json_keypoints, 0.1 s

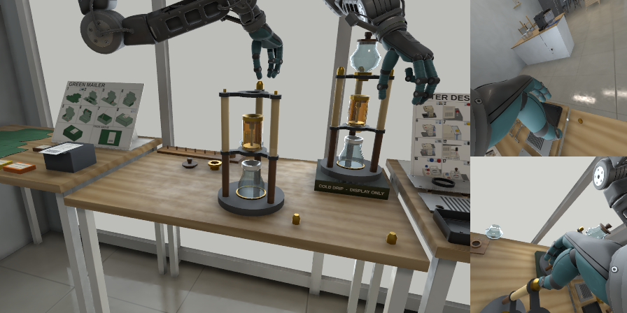R 109 197 1108, 1 5 -100, -26 96 5, 36, tips 15 20 125, 23 71 126, 6 71 126, -10 40 66. L 450 327 1074, 0 -1 -100, -100 1 0, 69, tips 15 -5 125, 24 -89 126, 6 -89 125, -10 -40 66. Base. Camera 859 -290 1146, -84 44 -32, 46 89 1
{"right": {"points": [107.7, 191.2, 1228.0, 116.3, 170.5, 1106.9, 101.7, 224.4, 1109.5], "thumb": [14.9, 20.3, 125.0], "index": [23.5, 71.3, 125.5], "middle": [6.4, 71.1, 125.5], "ring": [-9.9, 40.1, 65.6]}, "left": {"points": [449.7, 327.8, 1193.9, 404.8, 327.1, 1074.0, 494.2, 326.7, 1073.9], "thumb": [15.0, -4.7, 124.6], "index": [24.1, -89.3, 125.7], "middle": [6.3, -88.9, 125.3], "ring": [-9.9, -40.3, 66.0]}, "base": [0.0, 0.0, 0.000]}

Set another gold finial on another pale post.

{"right": {"points": [107.5, 190.9, 1227.5, 115.8, 171.4, 1106.4, 101.8, 222.9, 1109.0], "thumb": [15.1, 22.3, 124.5], "index": [23.4, 71.5, 125.6], "middle": [6.4, 71.4, 125.7], "ring": [-10.0, 40.6, 64.9]}, "left": {"points": [449.9, 327.5, 1193.6, 405.0, 326.9, 1073.6, 494.3, 326.4, 1073.5], "thumb": [15.1, -4.8, 124.6], "index": [24.0, -89.7, 125.6], "middle": [6.3, -89.4, 125.3], "ring": [-9.9, -40.3, 66.1]}, "base": [0.1, 0.1, 0.000]}
